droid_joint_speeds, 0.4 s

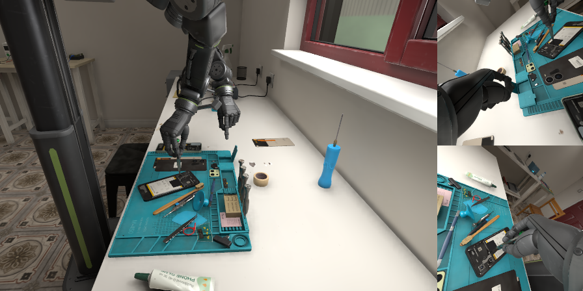R joints 60 38 -127 99 -107 76 34, 247 -260 850, 0 -2 -100, -76 -65 1, 2, tips 12 32 104, 20 46 106, 5 47 106, -8 34 52, -18 34 47. L joints 58 -2 -120 53 114 -18 -45, 421 -119 842, -6 0 -100, -13 99 1, 0, tips 28 -65 79, 24 -89 104, 5 -33 54, -8 -32 49, -18 -31 46. Torso joints 925. Base. Camera 189 -866 1180, 25 86 -45, 96 -26 2

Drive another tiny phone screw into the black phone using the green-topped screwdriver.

[-0.01, 0.00, 0.00, -0.01, 0.00, -0.01, -0.01, 1.00, 0.000, 0.000, 0.000, 0.000, 0.000, 0.000, 0.000, 0.000, 0.000, 0.000, 0.000, 0.000, 0.000, 0.000, 0.000, 0.00, 0.00, 0.00, 0.00, 0.00, 0.00, 0.00, 1.00, 0.000, 0.000, 0.000, 0.000, 0.000, 0.000, 0.000, 0.000, 0.000, 0.000, 0.000, 0.000, 0.000, 0.000, 0.000, 0.000, 0.000, 0.000, 0.000]
